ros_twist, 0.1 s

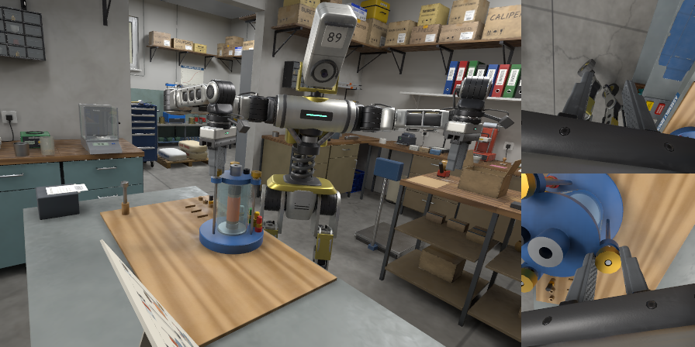R 418 -310 1083, 0 0 -100, 91 -41 0, 29. L 402 350 1151, 0 0 -100, 59 -81 0, 37. Base. Camera 1218 -205 1301, -96 2 -26, 0 100 9

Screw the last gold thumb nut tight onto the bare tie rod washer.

right_twist: {linear: {x: 0.000, y: 0.000, z: 0.000}, angular: {x: 0.00, y: 0.00, z: 0.00}}
right_gripper: {position: 0.044}
left_twist: {linear: {x: 0.000, y: 0.000, z: 0.000}, angular: {x: 0.00, y: 0.00, z: 0.00}}
left_gripper: {position: 0.037}
cmd_vel: {linear: {x: 0.000, y: 0.000}, angular: {z: 0.00}}
